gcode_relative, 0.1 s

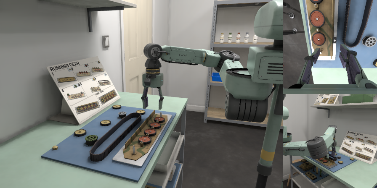R 589 -156 85, -1 0 -100, 100 1 -1, 59. Base. Camera 302 706 417, 35 -89 -29, -93 -37 -1

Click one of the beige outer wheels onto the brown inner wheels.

G91 G1 X16.5 Y-10.9 Z-0.4
